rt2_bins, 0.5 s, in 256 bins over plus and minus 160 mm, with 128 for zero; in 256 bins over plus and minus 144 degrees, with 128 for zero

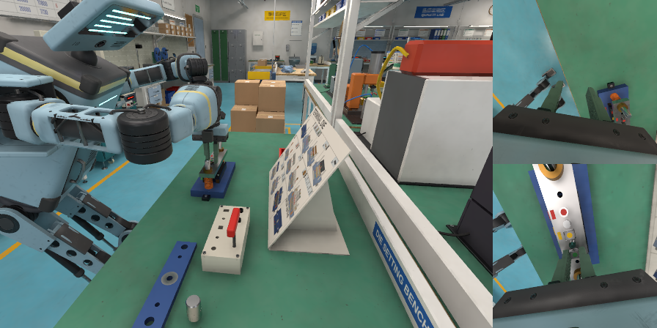R 502 -113 100, 0 1 -100, 97 -26 0, 17. L 463 182 167, 0 -1 -100, 71 -71 1, 45. Base. Camera 506 -919 449, 13 90 -42, 99 -14 0

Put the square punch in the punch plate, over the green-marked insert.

0 128 128 120 128 128 128 236 128 128 128 128 128 128 151 128 128 128
